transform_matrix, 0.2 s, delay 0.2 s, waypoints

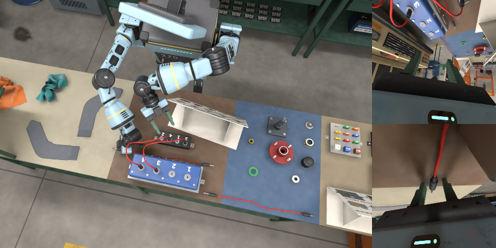R 619 -229 16, 18 -47 -86, 94 35 0, 40. L 553 43 357, 48 50 -72, -72 70 0, 62. Base. Camera 913 222 1410, -35 -8 -93, -21 98 -1
right matrix: -0.299 0.937 0.177 0.619 0.811 0.348 -0.471 -0.229 -0.503 0.003 -0.864 0.016; gripper: 0.040
left matrix: -0.502 -0.718 0.483 0.553 -0.519 0.696 0.496 0.043 -0.692 -0.002 -0.722 0.357; gripper: 0.062
base: 0.000 0.000 0.000

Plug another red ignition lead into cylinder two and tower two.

right matrix: -0.297 0.940 0.170 0.620 0.813 0.342 -0.470 -0.229 -0.500 -0.002 -0.866 0.017; gripper: 0.000
left matrix: -0.502 -0.718 0.483 0.553 -0.519 0.696 0.496 0.044 -0.692 -0.002 -0.722 0.357
